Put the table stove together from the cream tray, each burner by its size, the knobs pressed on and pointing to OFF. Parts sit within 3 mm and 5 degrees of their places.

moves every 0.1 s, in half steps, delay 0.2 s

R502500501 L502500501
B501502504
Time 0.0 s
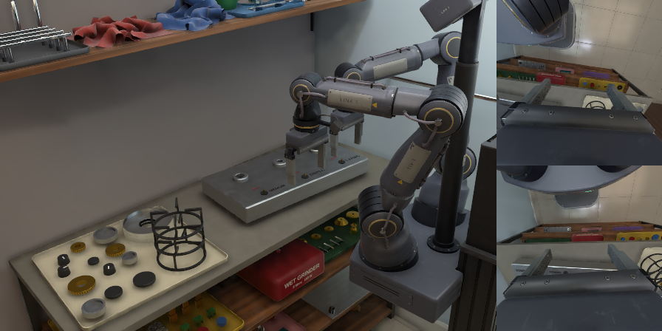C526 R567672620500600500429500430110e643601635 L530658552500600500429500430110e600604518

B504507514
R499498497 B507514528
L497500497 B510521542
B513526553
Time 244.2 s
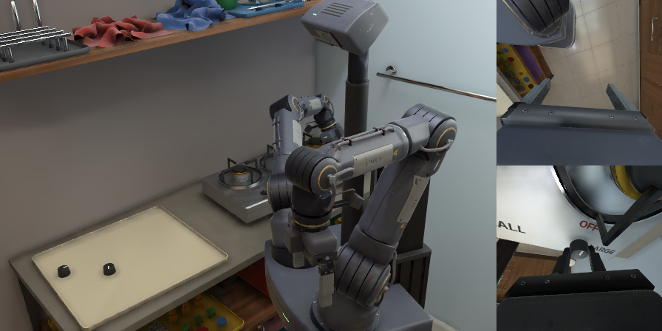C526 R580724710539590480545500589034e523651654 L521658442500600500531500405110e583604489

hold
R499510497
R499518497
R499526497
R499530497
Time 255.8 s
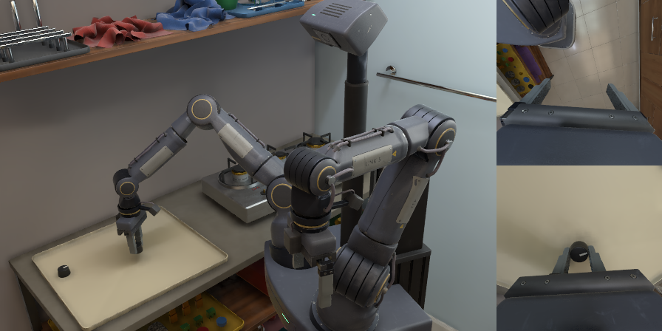C526 R403735591500600500472500404034e461633611 L521658442500600500531500405110e583605489

R596468560501550498500
R594468562501552498500
R590470560500552500500
R592470561500554500500
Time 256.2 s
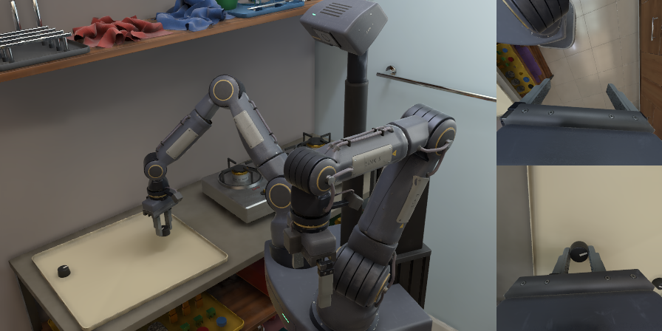C526 R423729604500600500439500421034e479619615 L520658442500600500531500405110e583604489

R595470560500556500500
R591472558500556500500
R593474559499558497500
R592476561499558497500
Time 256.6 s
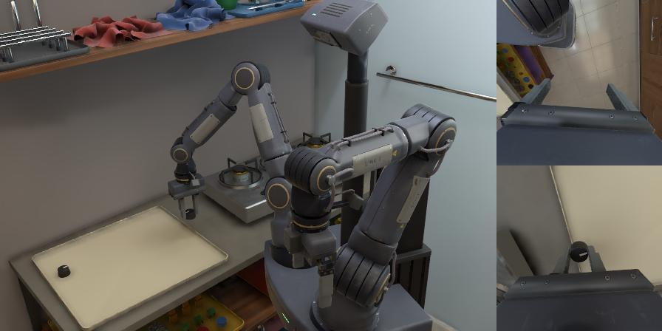C526 R443722618499600500412499453034e496609611 L521658442500600500531500405110e583604489

R592478561501558498500
R594480562500558500500
R594482562500556500500
R594484562501556498500
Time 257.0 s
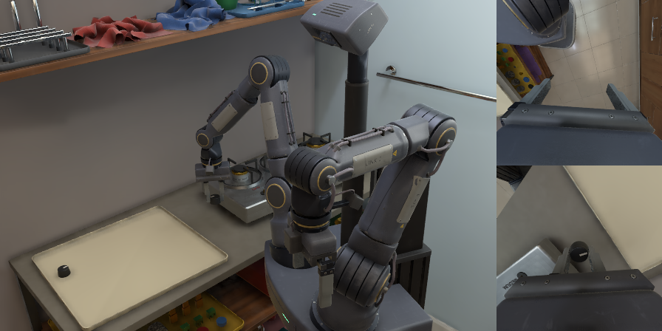C526 R463717631500600500400500496034e509603604 L521658442500600500531500405110e583604489

R593486559501556498500
R596488562501556498500
R594490562500552500500
R594492562500552500500
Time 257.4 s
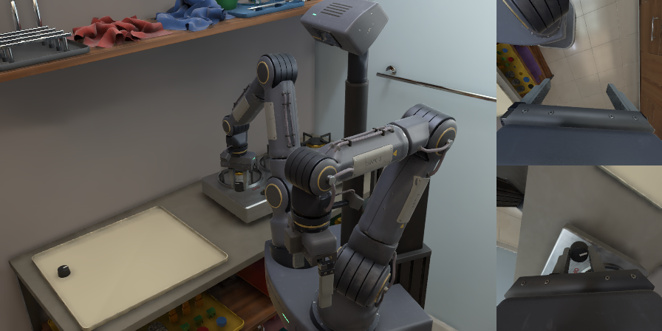C526 R484714645500600500408500539034e514601599 L521658442500600500531500405110e583604489

R594494562501550498500
R593496563501548498500
R596498562501544498500
R596498562503542499500
